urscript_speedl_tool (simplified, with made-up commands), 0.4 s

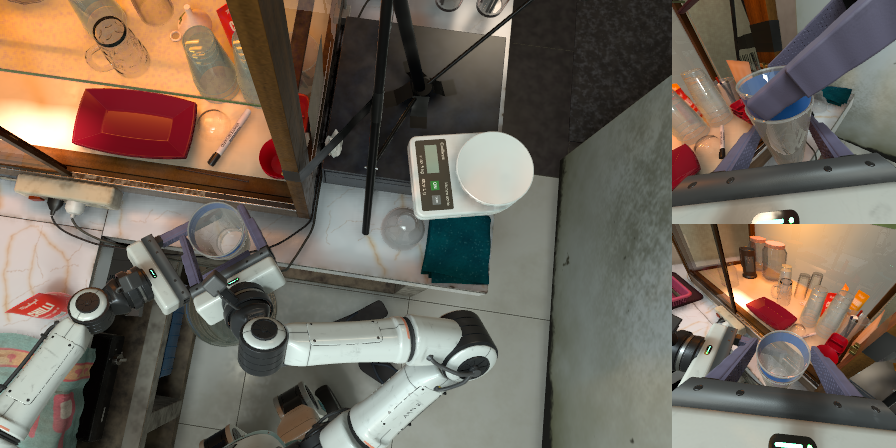R -203 848 169, -40 56 73, 87 -1 49, 97. L -198 936 172, 76 36 54, 58 0 -82, 83. Camera 1136, 0 98 20, 100 0 0

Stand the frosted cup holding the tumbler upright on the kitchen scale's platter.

right: speedl(in_tool([-0.014, 0.000, 0.009, 0.00, 0.00, 0.00]), a=5)
right: rq_move(39)
left: speedl(in_tool([0.000, 0.000, -0.002, 0.00, 0.00, 0.00]), a=5)
left: rq_move(95)
